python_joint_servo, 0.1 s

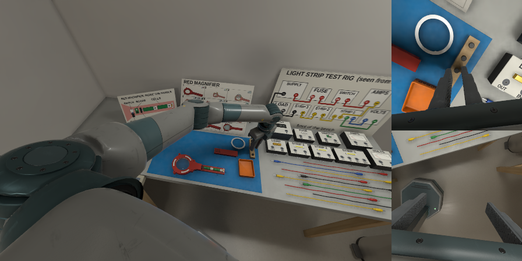R joints -15 124 15 121 -62 72 -145, 449 -427 430, 0 0 -100, 0 -100 0, 128. L joints 63 8 -79 60 -117 83 -69, 692 29 44, 0 0 -100, 87 -49 0, 20. Torso joints 898. Base. Head 33 50. Camera 121 40 756, 54 35 -77, 55 -84 0
right.servo_j([-0.256, 2.161, 0.263, 2.112, -1.086, 1.256, -2.523])
right.gripper.move(0.128)
left.servo_j([1.101, 0.144, -1.371, 1.049, -2.038, 1.442, -1.201])
left.gripper.move(0.020)
torso.move(0.898)
base.move(0.000, 0.000, 0.000)
head.move(0.580, 0.872)

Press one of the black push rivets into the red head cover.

left.servo_j([1.100, 0.149, -1.370, 1.054, -2.038, 1.442, -1.199])
head.move(0.578, 0.872)
